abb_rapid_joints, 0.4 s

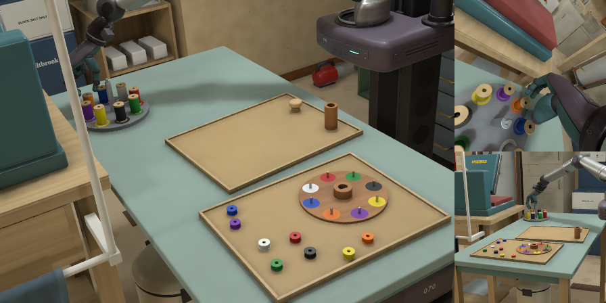R joints 39 72 17 41 -2 33 -24, 725 -369 859, 0 0 -100, 97 -23 0, 31, tips 15 22 125, 24 68 125, 6 68 125, -10 43 56, -22 42 51. Torso joints 676. Base. Camera 1058 1156 1501, -38 -77 -51, -87 49 -10
MoveAbsJ [38.8,72.3,16.6,41.0,-1.8,33.1,-24.2], vmax, fine, tool0;
g_MoveTo 30.6;
Set_thumb [14.6,22.4,124.6];
Set_index [24.4,68.3,125.1];
Set_middle [6.0,67.9,125.2];
Set_ring [-9.8,43.1,56.1];
Set_little [-22.0,41.9,50.9];
Set_torso [676.0];
Set_base [0.0,0.0,0.0];

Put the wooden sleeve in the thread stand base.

MoveAbsJ [48.8,58.8,29.5,62.4,-0.3,34.2,-44.2], vmax, fine, tool0;
g_MoveTo 39.7;
Set_thumb [14.6,18.8,124.6];
Set_index [23.4,73.9,125.1];
Set_middle [6.0,74.1,125.1];
Set_ring [-9.8,40.4,61.3];
Set_little [-21.1,40.0,56.9];
Set_base [0.0,0.2,0.0];
